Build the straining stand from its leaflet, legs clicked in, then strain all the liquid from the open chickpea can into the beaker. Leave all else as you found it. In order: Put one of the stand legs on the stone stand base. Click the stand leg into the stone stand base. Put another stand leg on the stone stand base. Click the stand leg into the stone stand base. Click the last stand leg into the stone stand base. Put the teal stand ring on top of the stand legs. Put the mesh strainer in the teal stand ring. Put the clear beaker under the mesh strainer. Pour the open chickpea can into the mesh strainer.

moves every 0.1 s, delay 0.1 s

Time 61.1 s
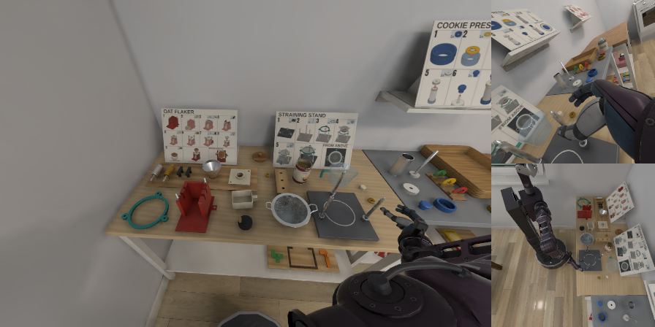C542 R621618323491532594599509507046t512510604i520569605m505569605r492534555l482533550e609541264 E477542

R484475504498516514500
R483477506498515515500
R481479508499514516500
R480481510500513517500
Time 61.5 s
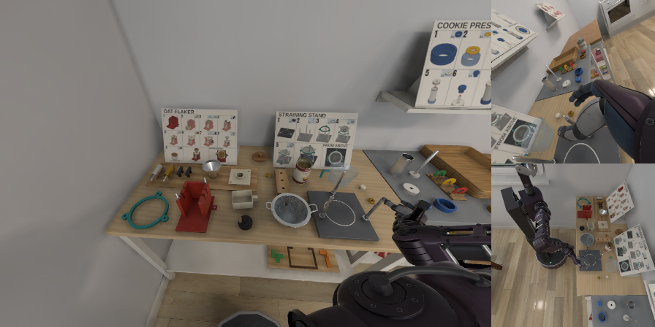C542 R616608324505534594595526485047t513510604i520569605m505569605r492534555l482533550e608533257 E477542

R479484511501512517500
R478487512501512518500e501501497
R477489513501511518500
R475491514501510519500
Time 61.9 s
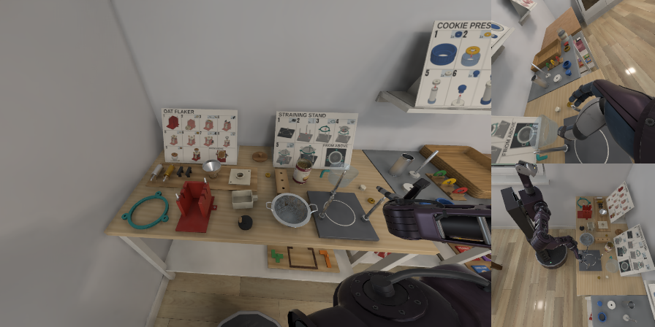C542 R610602328512536593584546471047t513510604i520569605m505569605r492534555l482533550e608531256 E477542

R474493514502509519500
R472495514502509520500
R471496514502509520500
R470498513501509520500
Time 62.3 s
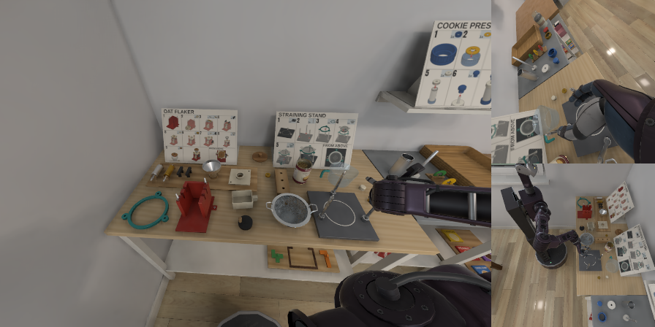C542 R600600333515537592565566462047t513510604i520569605m505569605r492534555l482533550e609533257 E477542

R468499513501508520500
R466500512501508520500
R466500511501507520500
R465500511501508520500
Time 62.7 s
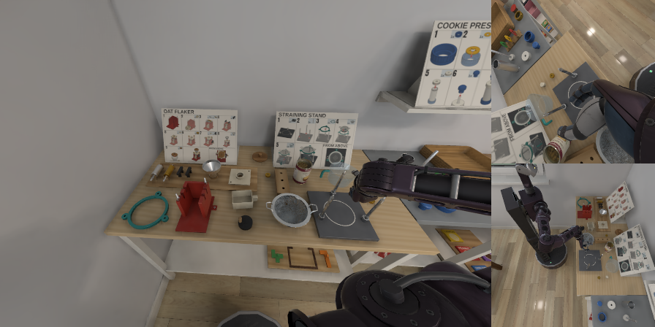C542 R589599338515540590541581457047t513510604i520569605m505569605r492534555l482533550e609538262 E477542

R463501510501508520500
R462502509500508520500
R460502508499507520500
R459502508499508520500
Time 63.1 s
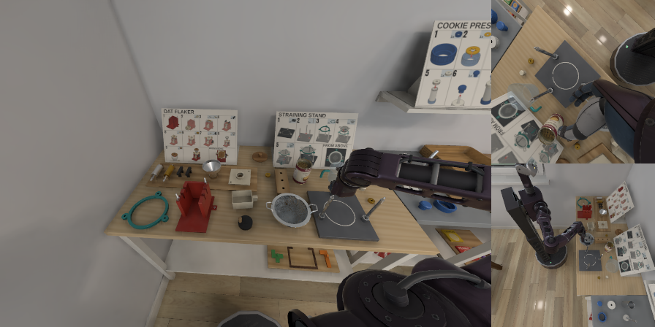C542 R576600341514543589514588455047t513510604i520569605m505569605r492534555l482533550e609544269 E477542

R458502507498508520500
R456502506498508520500
R455503504497508520500
R454503503496508519500
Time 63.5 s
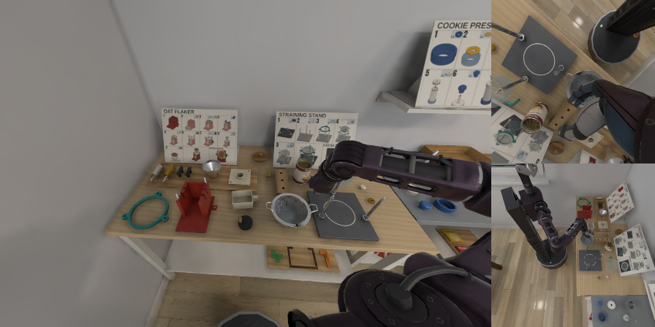C542 R560601344511548587485587453047t513510604i520569605m505569605r492534555l482533550e607550278 E477542

R453503503495509519500
R451502502495509519500
R450502501494509519500
R448503499493509518500
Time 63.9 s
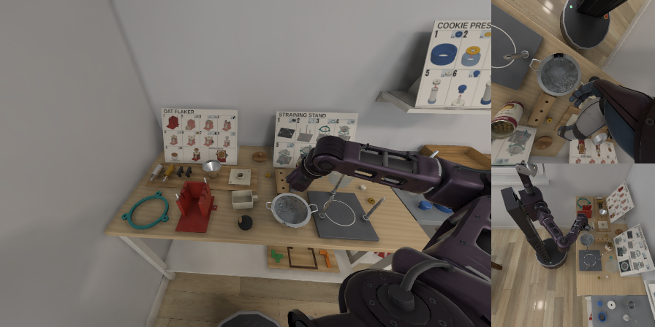C542 R543602345508556583459578452047t513510604i520569605m505569605r492534555l482533550e602557287 E477542

R447503499492509518500e478516528
R444502498492510517500
R444502497491510517500
R442503495490510516500
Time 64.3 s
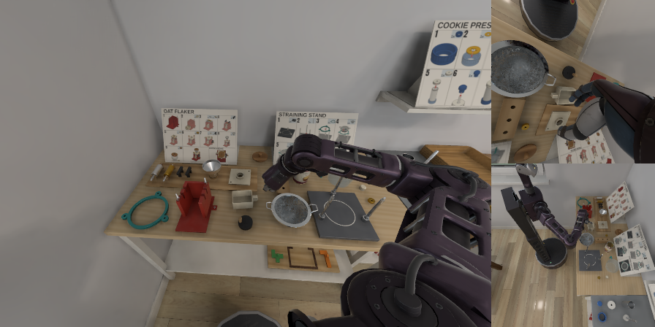C542 R523603345504565576437561452047t513510604i520569605m505569605r492534555l482533550e594564298 E477542

R442503494490511516500
R440503493489511515500
R439503492488512514500
R438503492488512513500
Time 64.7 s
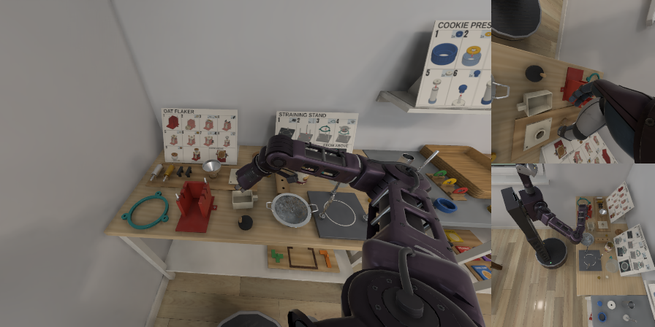C542 R501605343500575566419539456047t513510604i520569605m505569605r492534555l482533550e581572309 E477542

R439504491488512512500
R438505491488513511500
R438506490488513509500
R438508490488514508500e447514510
